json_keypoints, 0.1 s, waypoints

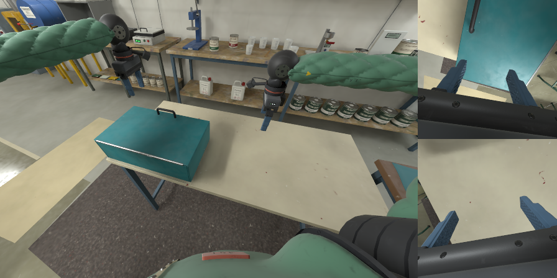R 557 -341 242, 1 0 -100, 90 -44 0, 106. L 795 168 311, 0 0 -100, -91 41 0, 69. Base. Head -12 46. Camera 135 -18 622, 68 -14 -72, -21 -98 0
{"right": {"points": [556.0, -341.6, 362.5, 500.2, -313.3, 242.1, 613.3, -369.4, 242.8]}, "left": {"points": [794.9, 167.3, 431.2, 754.3, 185.9, 311.3, 835.5, 149.8, 311.1]}, "base": [0.0, 0.0, 0.000], "head": [-0.209, 0.803]}

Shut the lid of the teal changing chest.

{"done": true}
